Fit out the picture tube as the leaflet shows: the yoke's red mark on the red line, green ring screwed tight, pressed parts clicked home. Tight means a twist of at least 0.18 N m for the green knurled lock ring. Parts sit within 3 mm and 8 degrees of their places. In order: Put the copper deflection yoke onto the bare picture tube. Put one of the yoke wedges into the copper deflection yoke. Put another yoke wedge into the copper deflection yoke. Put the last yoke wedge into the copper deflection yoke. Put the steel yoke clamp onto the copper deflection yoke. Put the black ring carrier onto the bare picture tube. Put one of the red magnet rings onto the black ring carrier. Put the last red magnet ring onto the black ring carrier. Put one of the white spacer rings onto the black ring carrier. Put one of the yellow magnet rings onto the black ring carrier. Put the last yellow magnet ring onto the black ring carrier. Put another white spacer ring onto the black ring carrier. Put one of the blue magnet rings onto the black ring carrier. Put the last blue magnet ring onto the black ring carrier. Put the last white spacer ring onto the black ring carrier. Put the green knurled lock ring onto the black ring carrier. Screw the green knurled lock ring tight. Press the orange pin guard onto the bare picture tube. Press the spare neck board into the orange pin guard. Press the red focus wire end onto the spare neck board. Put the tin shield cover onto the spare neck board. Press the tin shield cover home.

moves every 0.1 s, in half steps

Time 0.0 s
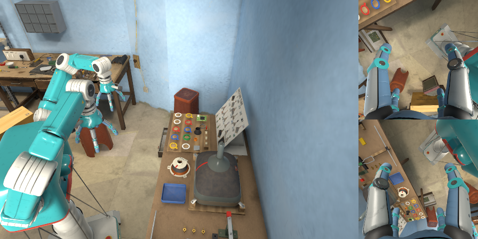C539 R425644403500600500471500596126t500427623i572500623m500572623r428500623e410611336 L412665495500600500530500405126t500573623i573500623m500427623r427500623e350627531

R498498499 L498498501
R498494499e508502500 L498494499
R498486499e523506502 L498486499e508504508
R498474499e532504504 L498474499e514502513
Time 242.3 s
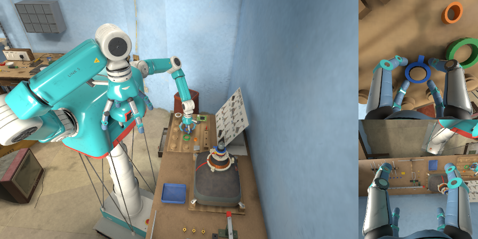C539 R469594372500600500581500559126t500427623i572500623m500572623r428500623e410574346 L519762545499600500517500401057t500535623i536500623m500464623r464500623e493655587

Lt500495500i496500500m500504500r504500500
Lt500495500i496500500m500504500r504500500
Li496500500m500504500r504500500
Li496500500m500504500r504500500
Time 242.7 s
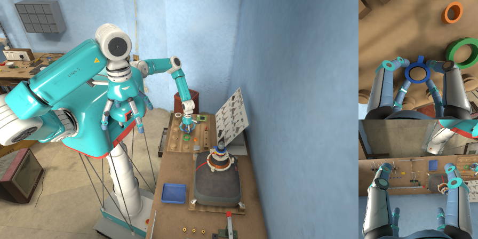C539 R469594372500600500581500559126t500427623i572500623m500572623r428500623e410574346 L519762545499600500517500401049t500530623i532500623m500468623r468500623e493655587

Lt500497499m500504499
Lt500494498i492500498m500509498r508500498
Lt500493498i491500498
Lr508500498
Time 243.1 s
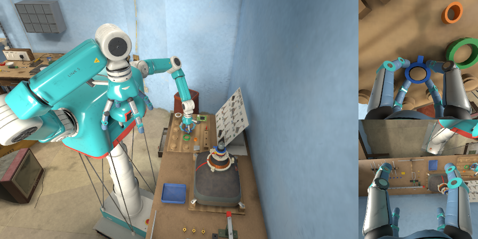C539 R469594372500600500581500559126t500427623i572500623m500572623r428500623e410574346 L519762545499600500517500401047t500529623i531500623m500469623r470500623e493655587

Lm500508498r507500498
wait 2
L500476500500504500500
L500448500499510498500
L502420493497520497500
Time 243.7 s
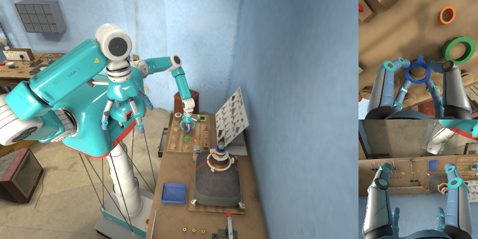C539 R469594372500600500581500559126t500427623i572500623m500572623r428500623e410574346 L519757545500600500514500401047t500529623i531500623m500469623r470500623e493651589

L505402480497532497500
L516402450497538497500
L525412423497540495500
L530418409497542495500
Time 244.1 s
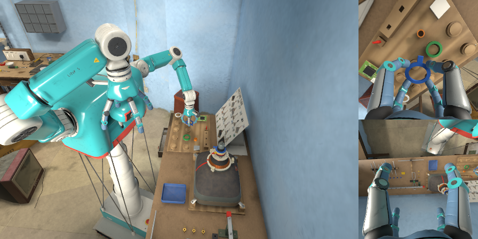C539 R469594372500600500581500559126t500427623i572500623m500572623r428500623e410574346 L523736534503600497486498401047t500529623i530500623m500469623r470500623e496640589

L531422405497540495500
L530422403498540494500
L532422403498540492500
L532422403498540492500
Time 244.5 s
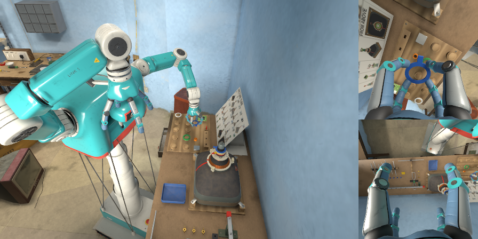C539 R469594372500600500581500559126t500427623i572500623m500572623r428500623e410574346 L530719513507600494456497410047t500529623i530500623m500469623r470500623e505641581

L531422405498540494500e552498439
L531422405498540494500
L531422405500540492500
L531424405499538490500
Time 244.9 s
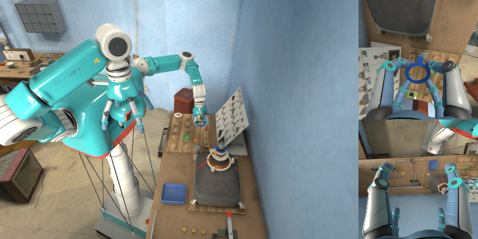C539 R469594372500600500581500559126t500427623i572500623m500572623r428500623e410574346 L537702491510599491431500428047t500529623i530500623m500469623r470500623e516640567

L530424403499538490500
L530422403500540492500
L531422405500540492500
L531422405501540489500
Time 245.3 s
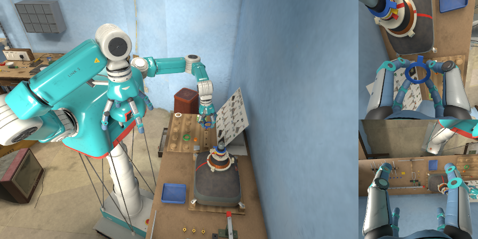C539 R469594372500600500581500559126t500427623i572500623m500572623r428500623e410574346 L544685470513598488412506452047t500529623i530500623m500469623r470500623e525636548

L530426403501538489500
L532446401501536489500
L530470403501534489500
L526488419502524491500
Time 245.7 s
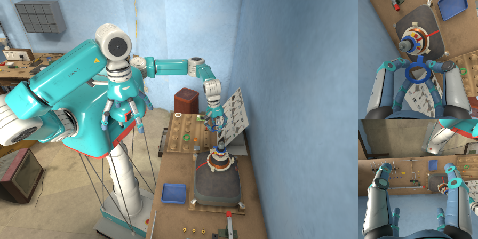C539 R469594372500600500581500559126t500427623i572500623m500572623r428500623e410574346 L551674448517597485403513479047t500529623i530500623m500469623r470500623e528631527

L519498439501512496500
L514504453499506498500
L513508462
L506516476
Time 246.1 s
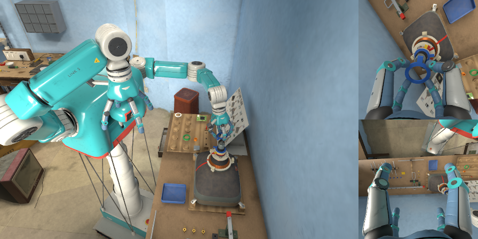C539 R469594372500600500581500559126t500427623i572500623m500572623r428500623e410574346 L555675436518597485402515485047t500529623i530500623m500469623r470500623e527631514

L502524491
L498528501
L499530502
L498530501
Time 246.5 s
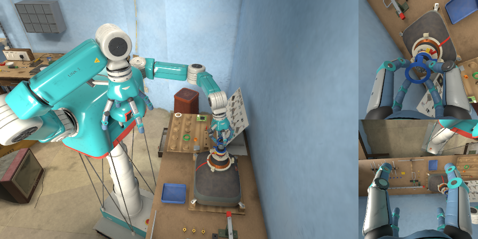C539 R469594372500600500581500559126t500427623i572500623m500572623r428500623e410574346 L556682435518597484402515485047t500529623i530500623m500469623r470500623e527635513

L498528501
L496528501
L496526501
L498514501
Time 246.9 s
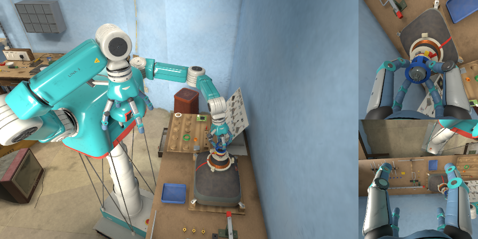C539 R469594372500600500581500559126t500427623i572500623m500572623r428500623e410574346 L555688435518597484402515485047t500529623i530500623m500469623r470500623e527638513

hold
hold
L499498502
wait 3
L497496503
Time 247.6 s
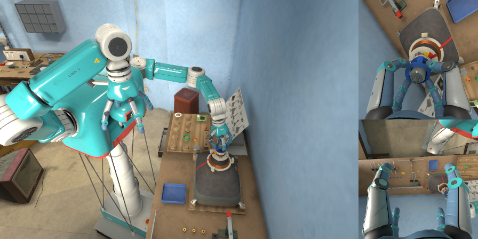C539 R469594372500600500581500559126t500427623i572500623m500572623r428500623e410574346 L555689435518597484402516485047t500529623i530500623m500469623r470500623e527639513

hold
hold
hold
L498500501500502500500
L494502502500504500500
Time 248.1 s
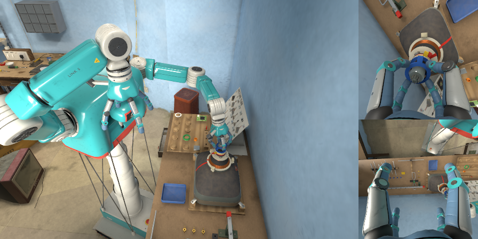C539 R469594372500600500581500559126t500427623i572500623m500572623r428500623e410574346 L555689435518597484402516485047t500529623i530500623m500469623r470500623e527639514

L492504502500504500500
L496504501
L500502500499502498500
L501500498
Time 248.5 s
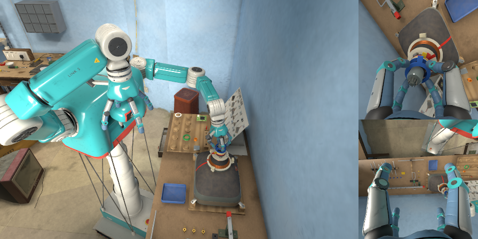C539 R469594372500600500581500559126t500427623i572500623m500572623r428500623e410574346 L555691435518597484402516488047t500529623i530500623m500469623r470500623e527639514

L503498497501500502500
L503498497509500512500
L501500498518500520500
L501502496521500524500
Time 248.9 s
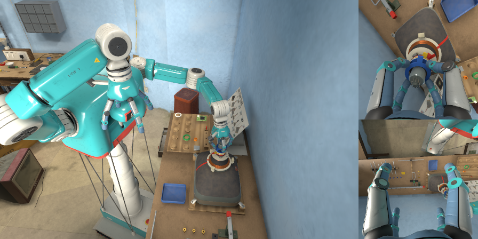C539 R469594372500600500581500559126t500427623i572500623m500572623r428500623e410574346 L555691434510599490401509488047t500529623i530500623m500469623r470500623e526639508

L501502498518500522500
L498502501511500512500
L497504503
L497504503500500500500
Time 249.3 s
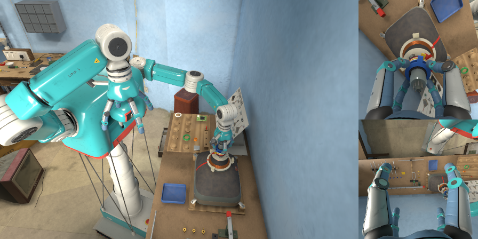C539 R469594371500600500581500559126t500427623i572500623m500572623r428500623e410574346 L555693434500600500401500489047t500529623i530500623m500469623r470500623e524638500

L497506503
L496506501
L498504501
hold
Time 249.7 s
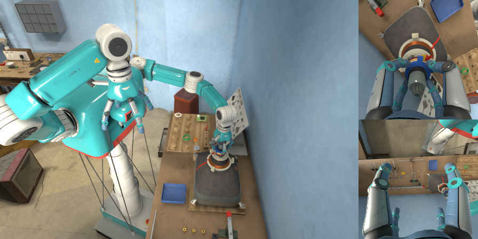C539 R469594372500600500581500559126t500427623i572500623m500572623r428500623e410574346 L555694434499600499401499489047t500529623i530500623m500469623r470500623e524639500

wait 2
Lt500496499i493500498m500507498r505500499
Lt500499499i497500499m500503499r502500499
Lt500501500i501500500m500499500r499500500
Lt500502500i502500500m500498500r498500500
Lt500503500i503500500m500497500r497500500
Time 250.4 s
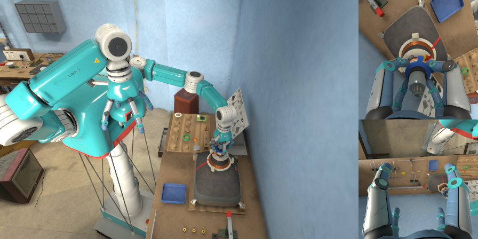C539 R469594372500600500581500559126t500427623i572500623m500572623r428500623e410574346 L555695434500600499401499489050t500531623i532500623m500467623r469500623e524639500

L498498501t500502500r498500500
L498494501t500503500i503500500m500497500r497500500
L498472501t500506500i505500500m500495500r495500500
L499446502t500504500i503500500m500497500r496500500
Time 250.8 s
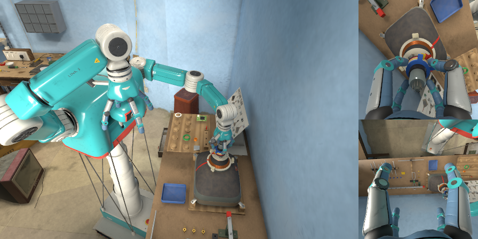C539 R469594372500600500581500559126t500427623i572500623m500572623r428500623e410574346 L555691434500600499401499489059t500536623i536500623m500464623r465500623e524638501

L494424518t500505500i504500500m500496500r495500500
L485418539
L474448575
L464490607
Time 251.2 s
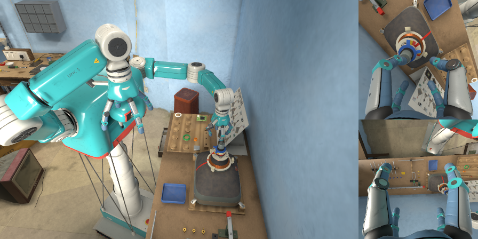C539 R469594371500600500581500559126t500427623i572500623m500572623r428500623e410574346 L551678446500600499401500489064t500539623i538500623m500461623r461500623e527631512

L459524620
L459542618
L458552614
L457552611
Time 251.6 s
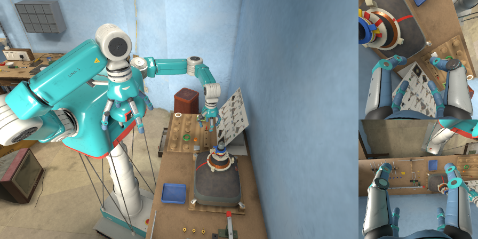C539 R469594372500600500581500559126t500427623i572500623m500572623r428500623e410574346 L543688472500600499401500489065t500539623i539500623m500461623r461500623e527636540

L457554611
L459554612
L459552612
L459552612
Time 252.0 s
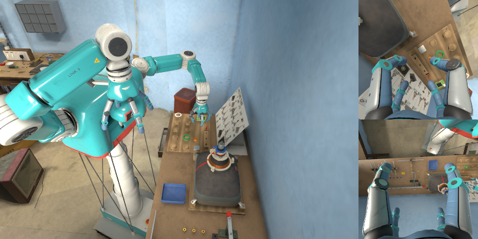C539 R469594372500600500581500559126t500427623i572500623m500572623r428500623e410574346 L534701497500600499401500489065t500539623i539500623m500461623r461500623e517637565

L459552610
L457554613
L459552612
L461552610
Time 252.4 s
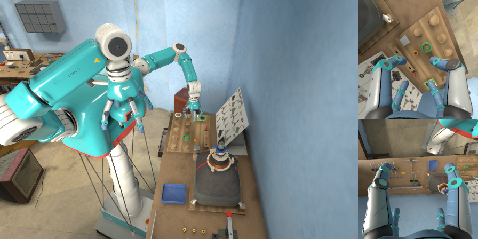C539 R469594372500600500581500559126t500427623i572500623m500572623r428500623e410574346 L525713522500600499401500489065t500539623i539500623m500461623r461500623e503632583

L461552610502500501500
L459554612
L459552612500500500500
L459552612
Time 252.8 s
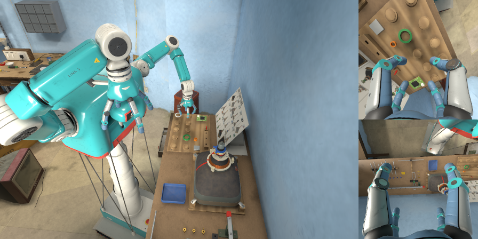C539 R469594372500600500581500559126t500427623i572500623m500572623r428500623e410574346 L516725546499600500401499489065t500539623i539500623m500461623r461500623e490624592

L459552612
L459554610
L461554612
L461552610
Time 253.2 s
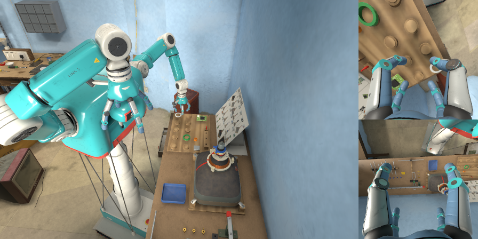C539 R469594372500600500581500559126t500427623i572500623m500572623r428500623e410574346 L508738571499600500401499489065t500539623i539500623m500461623r461500623e484620595

L461558605
L465562594
L477562562
L491554529
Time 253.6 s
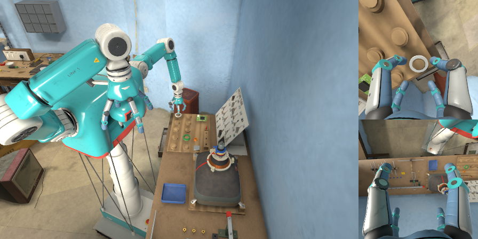C539 R469594372500600500581500559126t500427623i572500623m500572623r428500623e410574346 L501752588499600499401499489065t500539623i539500623m500461623r461500623e483627597

L498532509
L498510501
hold
hold
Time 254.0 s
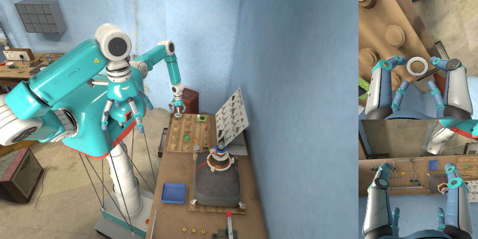C539 R469594372500600500581500559126t500427623i572500623m500572623r428500623e410574346 L501754588500600500401500489065t500539623i539500623m500461623r461500623e483631597

hold
hold
hold
L502498499
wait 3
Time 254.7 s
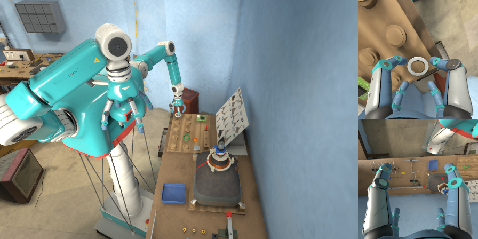C539 R469594372500600500581500559126t500427623i572500623m500572623r428500623e410574346 L502755588499600500401499489065t500539623i539500623m500461623r461500623e483631597

L502514501
L505530503
L503534503
L501526502
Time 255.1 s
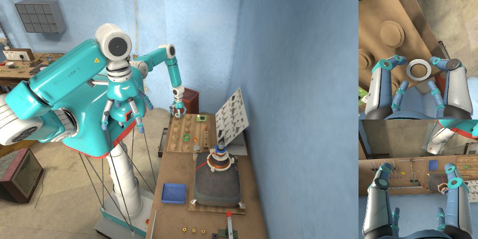C539 R469594372500600500581500559126t500427623i572500623m500572623r428500623e410574346 L502761589499600500401499489065t500539623i539500623m500461623r461500623e484636597

L500514500
hold
hold
Lt500496500i496500500m500504500r504500500
Li495500500
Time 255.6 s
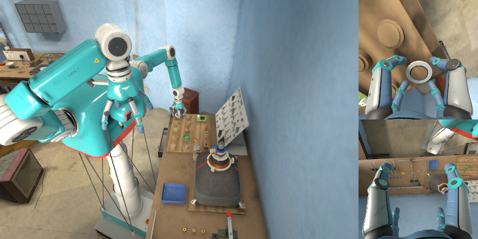C539 R469594372500600500581500559126t500427623i572500623m500572623r428500623e410574346 L503762589500600500401499489062t500538623i537500623m500462623r462500623e484639596

Lt500495500m500505500r504500500
Lt500496500i495500500m500504500r504500500
Lt500496500i495500500m500504500r504500500
Lt500496500m500504500r504500500
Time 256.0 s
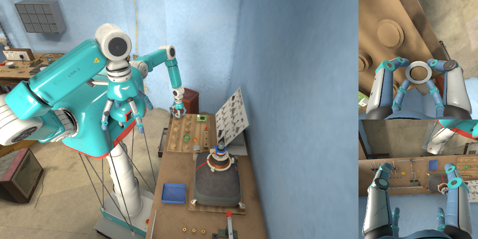C539 R469594372500600500581500559126t500427623i572500623m500572623r428500623e410574346 L503762589500600500401500489052t500533623i532500623m500467623r467500623e484638596

Lt500497500m500504500r504500500
Lt500497499i496500499m500504499r504500499
Lt500494498i490500497m500509497r509500497
hold
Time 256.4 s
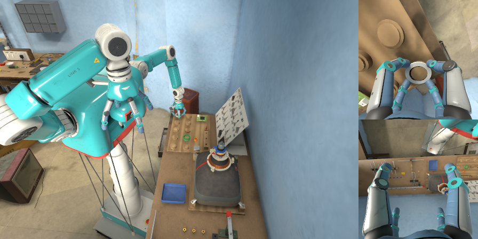C539 R469594372500600500581500559126t500427623i572500623m500572623r428500623e410574346 L503762589500600500401500489048t500530622i530500623m500469622r469500622e484638596

hold
hold
L498474501
L499446498r508500499
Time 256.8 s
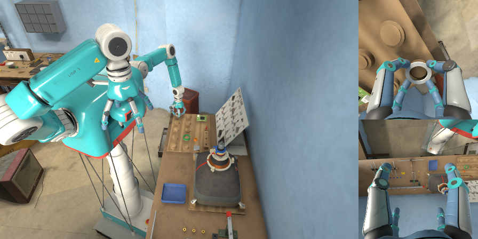C539 R469594372500600500581500559126t500427623i572500623m500572623r428500623e410574346 L503758589500600500401500489047t500530622i530500622m500470622r469500622e484637597

L503416489498500499500
L509398471497500497500
L523406436497500497500
L533426405497500497500
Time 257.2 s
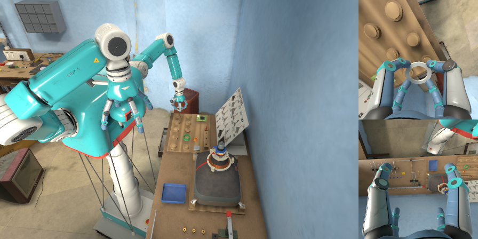C539 R468594372500600500581500559126t500427623i572500623m500572623r428500623e410574346 L506739578502600498401502489047t500530622i530500622m500470622r469500623e482619596

L538438391497498497500
L539440388495498495500
L537440389
L537438389497500497500
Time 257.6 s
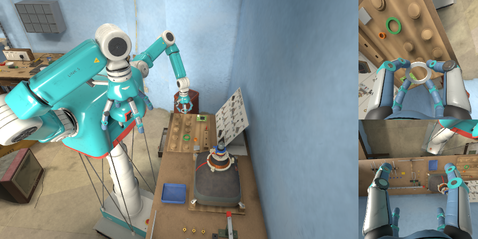C539 R469594372500600500581500559126t500427623i572500623m500572623r428500623e410574346 L515726553505600495401504488047t500530622i530500622m500470622r469500623e484617595

L539440388497500495500
L538440387495498495500
L539440388495498497500e546536478
L537440389497500497500e556540469
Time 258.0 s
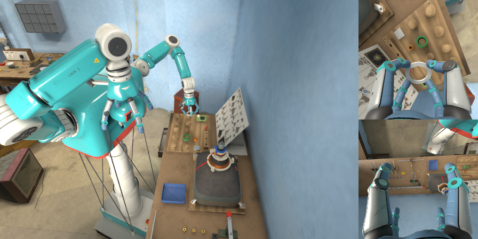C539 R469594372500600500581500559126t500427623i572500623m500572623r428500623e410574346 L523712528508599493401507487047t500530622i530500622m500470622r469500623e491623591

L537440389497500497500e562538461
L539438388495500495500
L539438388497500495500
L537442389497498497500i492501498m500507499r509501497
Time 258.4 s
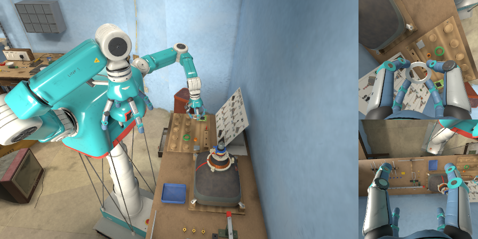C539 R469594372500600500581500559126t500427623i572500623m500572623r428500623e410573346 L532699503511599490401509487047t500530622i530500622m500470622r469500623e506632580

L538440387495498495500
L539438388
L539438388497500495500
L537438389497500495500
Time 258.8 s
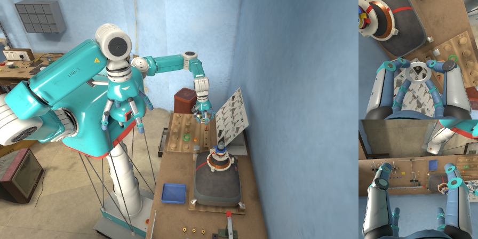C539 R469594372500600500581500559126t500427623i572500623m500572623r428500623e410573346 L541686478514598488402512485048t500530622i530500623m500469623r469500623e520636560

L537438389497500495500
L537442389495500495500
L537452389
L536466391497498497500
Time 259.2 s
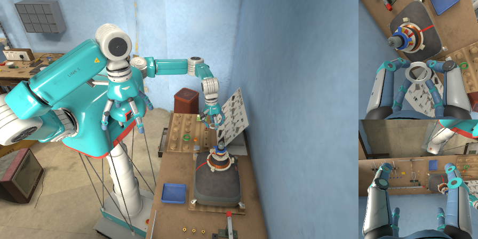C539 R469594372500600500581500559126t500427623i572500623m500572623r428500623e410573346 L549675453516598485402514485048t500530622i530500623m500469623r469500623e527634535

L531482407497498495500
L524494427
L518500444
L515504455
